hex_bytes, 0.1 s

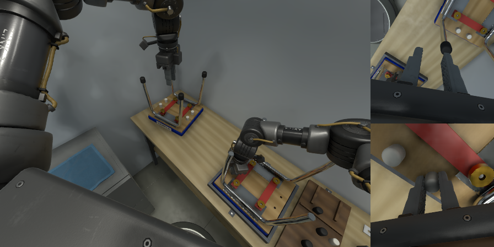R 228 688 293, 1 100 0, 10 0 -100, 20. L -58 342 525, 1 100 0, 34 0 94, 29. Base. Camera 753, 0 76 65, 100 0 0

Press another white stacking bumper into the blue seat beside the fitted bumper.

8018008008007EB800B08800800800800800800BBD800800800
